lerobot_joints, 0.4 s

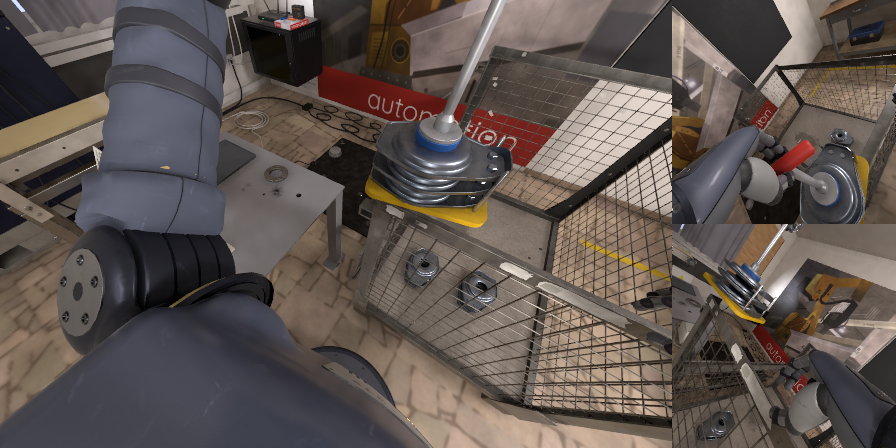R joints -2 56 19 126 91 -59 -22, 460 -272 1004, 33 33 -88, 62 62 47, 30, tips 15 24 125, 24 69 125, 6 69 125, -10 40 66, -21 39 60. L joints 126 34 -74 84 99 -96 33, 505 121 1323, -1 0 -100, -92 40 1, 9, tips 17 -39 122, 22 -64 125, 4 -62 125, -10 -43 56, -22 -42 51. Torso joints 655. Base. Head 38 54. Camera 112 46 1357, 46 36 -81, 62 -79 0
{"right_j1.pos": -2.4, "right_j2.pos": 56.4, "right_j3.pos": 18.8, "right_j4.pos": 125.7, "right_j5.pos": 91.3, "right_j6.pos": -59.2, "right_j7.pos": -21.8, "right_grip.pos": 32, "right_thumb_x.pos": 14.7, "right_thumb_y.pos": 23.9, "right_thumb_z.pos": 124.6, "right_index_x.pos": 24.0, "right_index_y.pos": 69.1, "right_index_z.pos": 125.4, "right_middle_x.pos": 6.2, "right_middle_y.pos": 69.4, "right_middle_z.pos": 125.1, "right_ring_x.pos": -9.8, "right_ring_y.pos": 40.2, "right_ring_z.pos": 66.3, "right_little_x.pos": -21.4, "right_little_y.pos": 38.8, "right_little_z.pos": 60.0, "left_j1.pos": 126.5, "left_j2.pos": 33.6, "left_j3.pos": -73.9, "left_j4.pos": 83.9, "left_j5.pos": 98.7, "left_j6.pos": -96.5, "left_j7.pos": 33.4, "left_grip.pos": 9, "left_thumb_x.pos": 17.2, "left_thumb_y.pos": -39.0, "left_thumb_z.pos": 122.1, "left_index_x.pos": 21.7, "left_index_y.pos": -64.2, "left_index_z.pos": 125.2, "left_middle_x.pos": 3.6, "left_middle_y.pos": -61.7, "left_middle_z.pos": 125.0, "left_ring_x.pos": -10.0, "left_ring_y.pos": -43.5, "left_ring_z.pos": 55.7, "left_little_x.pos": -21.9, "left_little_y.pos": -41.8, "left_little_z.pos": 51.0, "t1.pos": 655.1, "forward.pos": 0.0, "left.pos": 0.0, "turn_left.pos": 0.0, "pan.pos": 38.0, "tilt.pos": 53.9}

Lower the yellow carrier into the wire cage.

{"right_j1.pos": -3.1, "right_j2.pos": 56.0, "right_j3.pos": 19.6, "right_j4.pos": 125.8, "right_j5.pos": 91.6, "right_j6.pos": -59.4, "right_j7.pos": -22.3, "right_grip.pos": 31, "right_thumb_x.pos": 14.8, "right_thumb_y.pos": 23.9, "right_thumb_z.pos": 124.7, "right_index_x.pos": 24.0, "right_index_y.pos": 68.9, "right_index_z.pos": 125.4, "right_middle_x.pos": 6.1, "right_middle_y.pos": 69.0, "right_middle_z.pos": 125.1, "right_ring_x.pos": -9.8, "right_ring_y.pos": 40.4, "right_ring_z.pos": 66.6, "right_little_x.pos": -21.1, "right_little_y.pos": 38.8, "right_little_z.pos": 60.1, "left_j1.pos": 127.5, "left_j2.pos": 32.8, "left_j3.pos": -73.6, "left_j4.pos": 82.7, "left_j5.pos": 98.8, "left_j6.pos": -97.0, "left_j7.pos": 33.2, "left_grip.pos": 0, "left_thumb_x.pos": 20.0, "left_thumb_y.pos": -70.2, "left_thumb_z.pos": 104.2, "left_index_x.pos": 21.1, "left_index_y.pos": -45.3, "left_index_z.pos": 117.5, "left_middle_x.pos": 5.2, "left_middle_y.pos": -45.7, "left_middle_z.pos": 116.0, "left_ring_x.pos": -10.3, "left_ring_y.pos": -42.9, "left_ring_z.pos": 55.8, "left_little_x.pos": -21.2, "left_little_y.pos": -41.0, "left_little_z.pos": 51.7, "t1.pos": 656.2, "forward.pos": 4.4, "left.pos": -0.1, "turn_left.pos": -1.4, "pan.pos": 38.0, "tilt.pos": 53.9}
